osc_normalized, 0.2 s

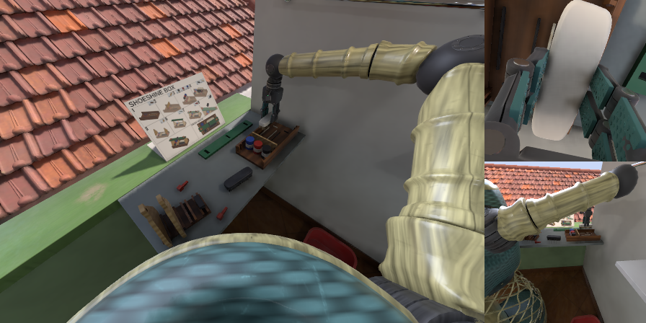R 842 -177 136, 0 -1 -100, 67 74 0, 43. Base. Camera 129 -4 609, 65 -3 -76, -5 -100 0

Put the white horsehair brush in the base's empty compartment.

[0.028, -0.051, -0.215, 0.000, 0.000, 0.000, 0.38, 0.000, 0.000, 0.000]
